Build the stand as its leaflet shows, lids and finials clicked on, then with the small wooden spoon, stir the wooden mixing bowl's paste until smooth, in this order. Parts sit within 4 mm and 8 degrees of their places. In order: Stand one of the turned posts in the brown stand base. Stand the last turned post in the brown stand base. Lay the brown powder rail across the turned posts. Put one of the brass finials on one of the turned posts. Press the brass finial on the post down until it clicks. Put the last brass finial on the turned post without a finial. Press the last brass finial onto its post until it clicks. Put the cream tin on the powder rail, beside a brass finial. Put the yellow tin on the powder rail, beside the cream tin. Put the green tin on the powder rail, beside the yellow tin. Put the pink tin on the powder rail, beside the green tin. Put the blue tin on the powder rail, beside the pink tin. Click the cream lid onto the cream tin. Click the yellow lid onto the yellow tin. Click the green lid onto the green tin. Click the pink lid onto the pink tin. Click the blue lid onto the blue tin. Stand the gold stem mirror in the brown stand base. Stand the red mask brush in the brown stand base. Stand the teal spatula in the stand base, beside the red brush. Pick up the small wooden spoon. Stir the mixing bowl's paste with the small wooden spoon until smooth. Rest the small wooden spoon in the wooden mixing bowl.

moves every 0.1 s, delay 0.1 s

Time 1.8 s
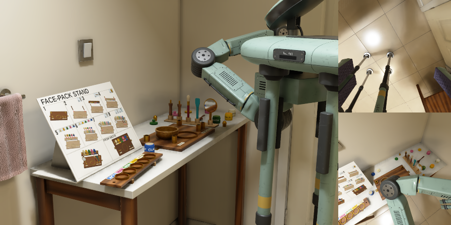C513 R613578705500600500586500551120e531545678

hold
B501499501
B502495505
B504490510
B506484515
B509479520
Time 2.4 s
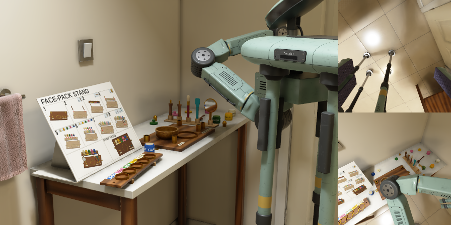C513 R612578707500600500585500553120e531545679

B512475525
B514471530
B515467533
B516464536
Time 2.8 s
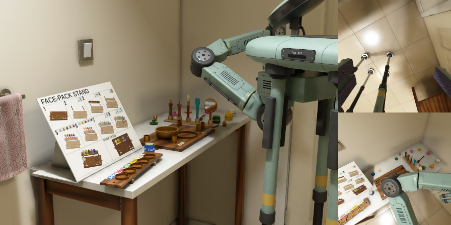C513 R609578716500600500581500559120e531545682

B518461538
B519458542
B520457543
B521456545
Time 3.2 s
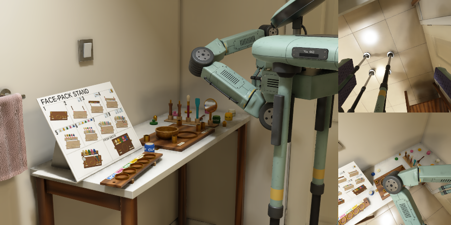C513 R604578729500600500574500567120e530545686

B521456545
B521456545
B521456545
B521456544
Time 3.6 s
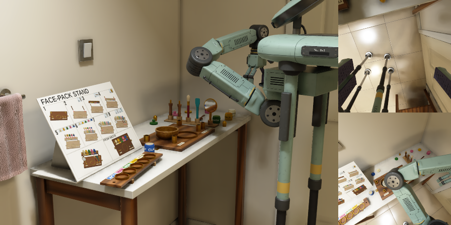C513 R596578742500600500565500576120e528545690

B519458542
B518461538
B517464536
B515467533
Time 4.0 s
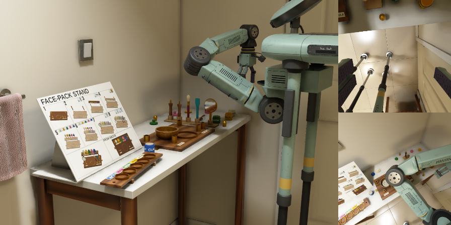C513 R588578754500600500555500583120e526545694

B512472528
B510476524
B509480520
B507485516
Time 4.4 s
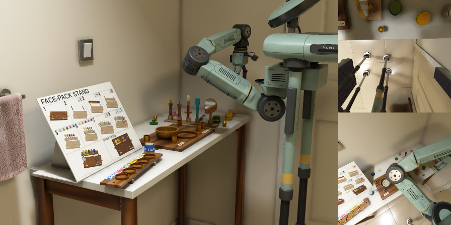C513 R581578761500600500549500587120e525545696

B505490510
B502495505
hold
hold
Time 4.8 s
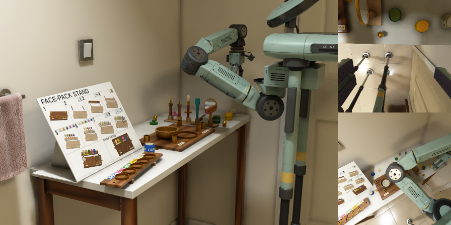C513 R579578763500600500546500589120e524545697

hold
hold
hold
R491501502500498500460
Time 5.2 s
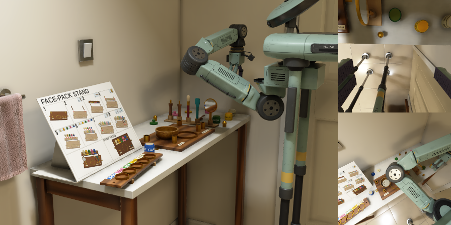C513 R579578763500600500546500589120e524545697

R480502505500496500460
R466504508500493500460
R455506510500490500460
R448507512500489500460
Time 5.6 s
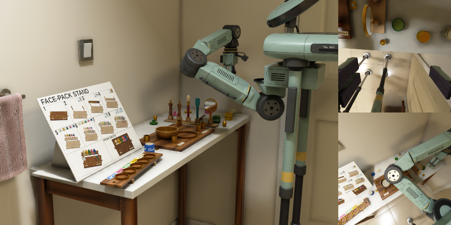C513 R567580766500600500538500592101e522548693

R445507513500488500460
R445507513500488501460
R444507513500488501460e497505493
R443507513501488501467
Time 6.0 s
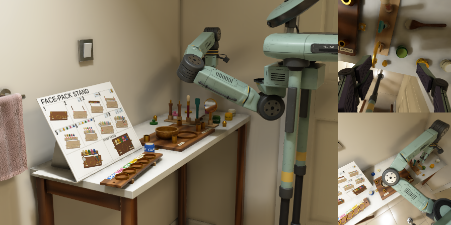C513 R545583771501600499522500597064e519552690

R443506513501488501500
R445507513500488501500
R446508513500488501500
R453512512500490501500
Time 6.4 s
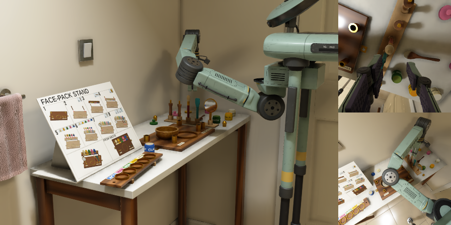C513 R522586777501600499505501600040e518555692

R461517510501491501500
R477520506
R490520503
R498512501
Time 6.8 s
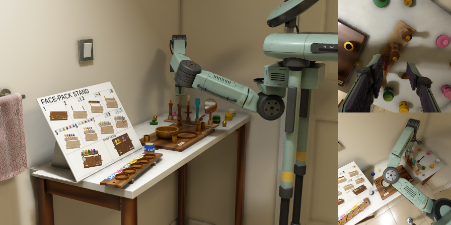C513 R511593779501600500498500600040e517559693

R499504501500500501500
R500500500
hold
R501501500
R501507500
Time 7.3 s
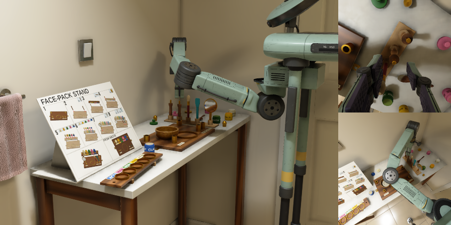C513 R511594779500600500498500600040e517559693

R501513500
R500518500
R500519500
R500519500
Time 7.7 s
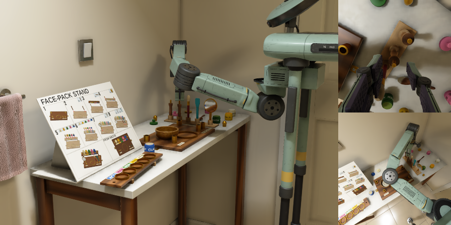C513 R511600779500600500498500600040e516562692

R500519500
R500518500
R500514500
R500508500
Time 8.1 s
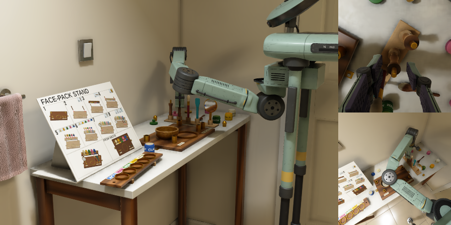C513 R511607779500600500498500600040e515566691

hold
hold
R501500500500500500472
hold
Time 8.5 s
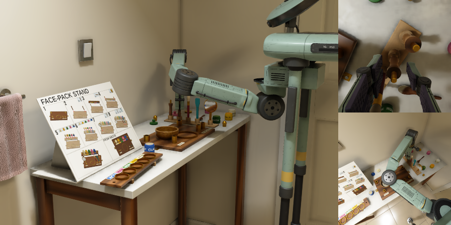C513 R511609779500600500498500600040e514566691

R500500500
hold
hold
hold
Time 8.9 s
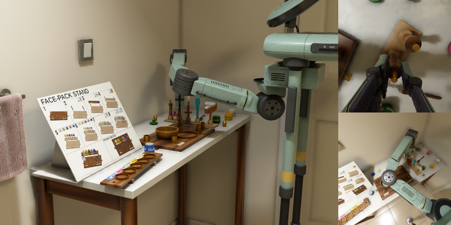C513 R511609779500600500498500600020e514566691

hold
hold
R500500500500500500490
hold
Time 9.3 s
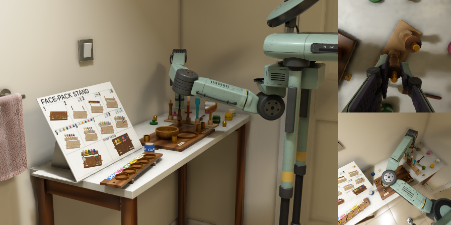C513 R511609779500600500498500600019e514566691

R500499500
R500491500
R500480500
R500469500
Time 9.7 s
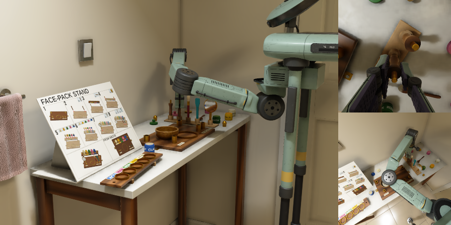C513 R511605779500600500498500600019e515565691

R500464499500499500500
R500472492500493500500
R499483485500487500500
R499495480500482500500
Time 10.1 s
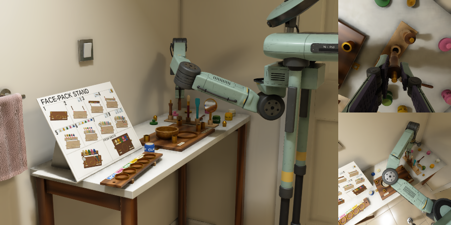C513 R511594776500600500488500599019e517559690

R499501480500481500500
R500503479500479500500
R499504478499479500500
R499504477499479500500
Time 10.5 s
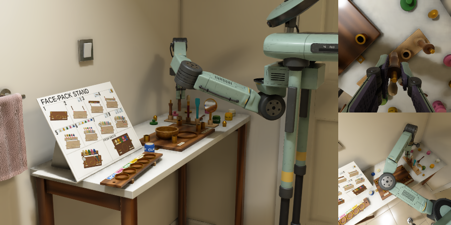C513 R511594768499600500461500592019e518557681

R499504478500480499500
R500503478500480499500
R499503478500480500500
R499504478500479500500
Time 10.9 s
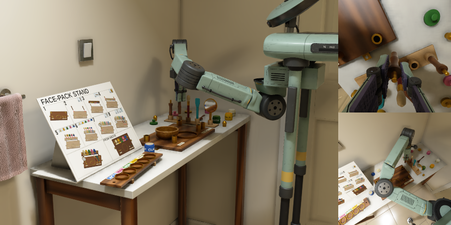C513 R510596759500600500436500577019e519556671

R499504478500479500500
R499504479500481500500
R500503481500482500500
R500502485500486500500
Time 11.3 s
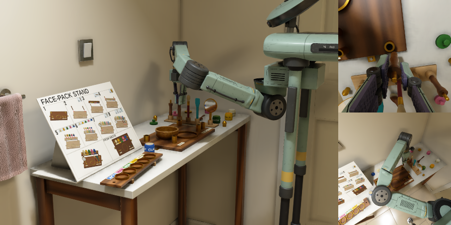C513 R510598750499600501417499556019e522555662

R500502489499490500500
R500501494499495499500
hold
hold
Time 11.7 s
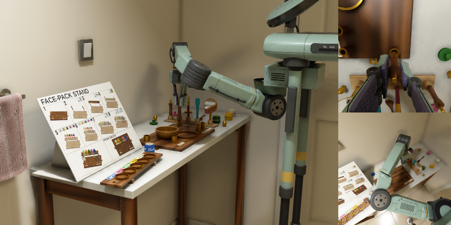C513 R510598747500600500412500548019e523554659

hold
R500505500501500501500
R500509499
R500510499
R500508500
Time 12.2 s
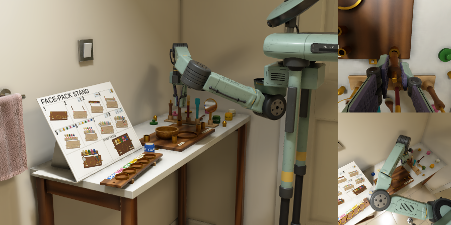C513 R510600747499600501412499548019e523556658

R500505500
hold
hold
hold
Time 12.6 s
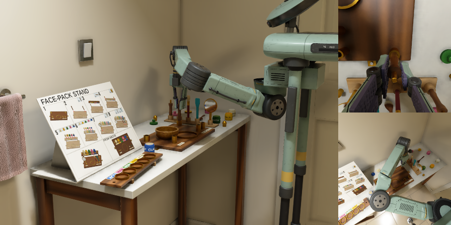C513 R510602747499600501412499548019e523556658

R500505500
R500509500
R500512500
R500511500500500500516
R500507500
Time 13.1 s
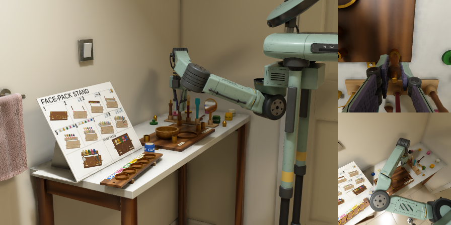C513 R510606747499600501412499548019e522558658

hold
hold
hold
hold
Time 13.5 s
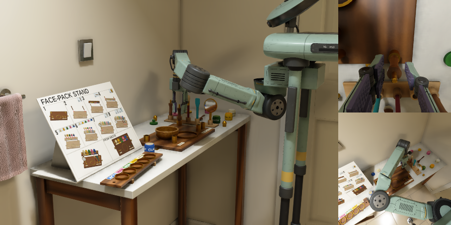C513 R510607747499600501412499548035e522558658

R500498500
R500490500
R500480500
R500469501
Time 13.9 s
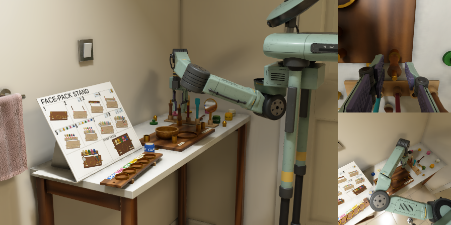C513 R510603747499600501412499548035e523556658

R499465504500500500505
R494471522
R490485541
R486497554
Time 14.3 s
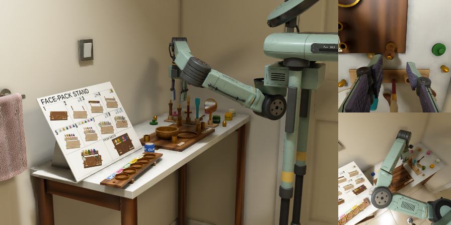C513 R508592755500600501412499548040e522551668

R485502557
R485504556500499500500
R486505553
R489505542
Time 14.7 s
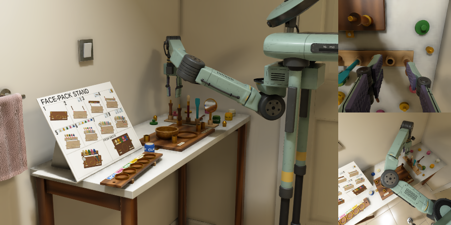C513 R502593778501600500412501547040e520552691

R493503529
R496502515
hold
hold
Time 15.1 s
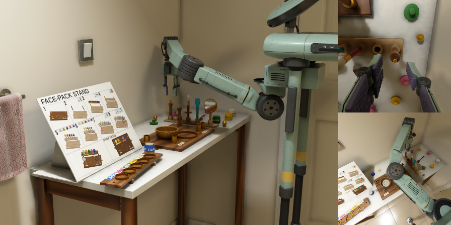C513 R500593785500600500412500547040e520553699

hold
R499507500
R499514501
R500520500
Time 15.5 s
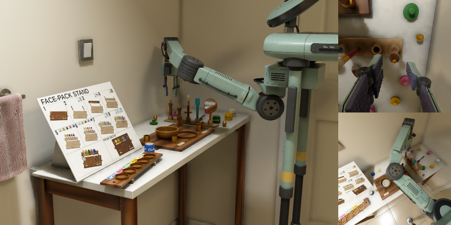C513 R500596785500600501412500547040e519554699

R500521500
R500520500
R500519500
R500518500
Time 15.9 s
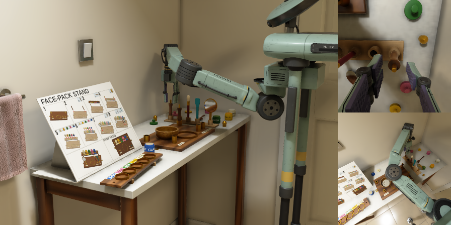C513 R500604785500600500412500547040e518558698

R500516500
R500509500
R500503500
hold
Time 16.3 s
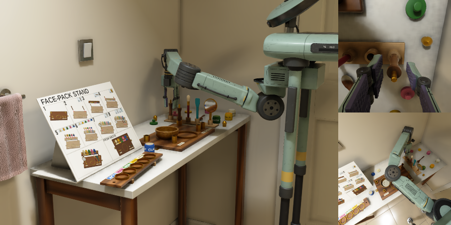C513 R500609785500600500412500547040e517560697

R500500500500500500473
hold
hold
hold
hold
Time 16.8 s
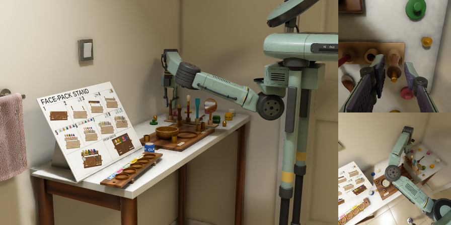C513 R500609785500600500412500547025e517560697

hold
hold
hold
R500500500500500500490
